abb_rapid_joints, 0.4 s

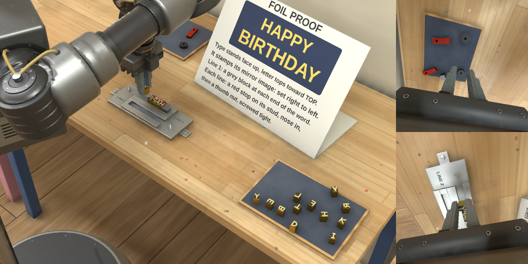R joints 102 -13 -115 102 -61 6 -90, 391 58 64, 0 0 -100, 91 41 0, 15. L joints 109 31 -123 93 -66 15 -95, 563 281 123, 0 0 -100, -91 -41 0, 23. Torso joints 769. Base. Camera -10 -1035 1055, 32 63 -71, 89 -45 1
T_ROB_R: MoveAbsJ [102.4,-13.0,-114.8,102.4,-60.7,6.1,-89.8], vmax, fine, tool0;
T_ROB_R: g_MoveTo 14.9;
T_ROB_L: MoveAbsJ [109.3,30.5,-123.3,93.5,-66.0,15.3,-94.8], vmax, fine, tool0;
T_ROB_L: g_MoveTo 22.9;
Set_torso [768.6];
Set_base [0.0,0.0,0.0];

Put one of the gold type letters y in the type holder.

T_ROB_R: MoveAbsJ [100.0,-13.4,-116.6,101.2,-59.9,4.2,-90.7], vmax, fine, tool0;
T_ROB_R: g_MoveTo 0.0;
